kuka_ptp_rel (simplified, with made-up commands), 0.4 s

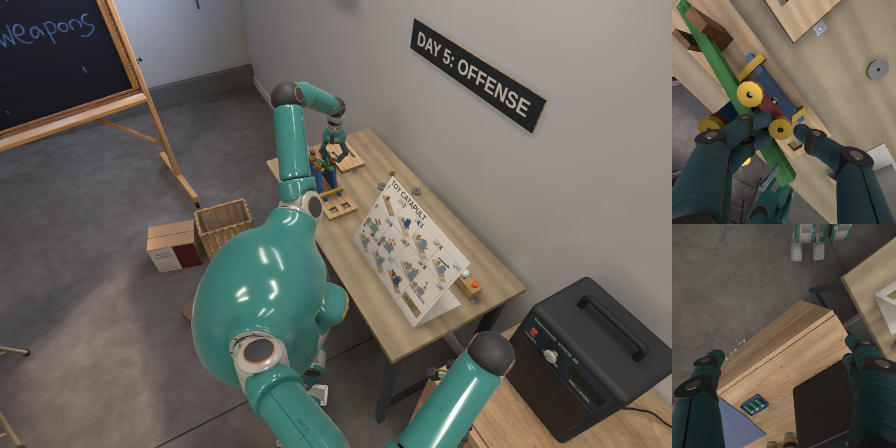R joints 110 73 -66 98 111 -105 -36, 453 -239 339, 0 0 -100, 0 100 0, 126, tips 0 -75 146, 12 74 147, -12 74 147. L joints 44 143 -96 95 -35 53 -65, 71 699 179, -4 0 -100, 99 -12 -4, 22, tips 0 19 145, 12 -21 147, -12 -20 145. Torso joints 464. Base. Camera 242 -544 1204, -9 66 -75, 99 12 -1

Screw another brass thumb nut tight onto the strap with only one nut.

L: PTP_REL {A1 0.95, A2 0.11, A3 -0.28, A4 0.12, A5 -0.99, A6 0.13, A7 -3.22}
L: GRIP(18.2)
L: SET_thumb({thumb_x 0.0, thumb_y -2.7, thumb_z 1.0})
L: SET_index({index_x 0.0, index_y 1.4, index_z 0.1})
L: SET_middle({middle_x 0.0, middle_y 2.4, middle_z 0.7})
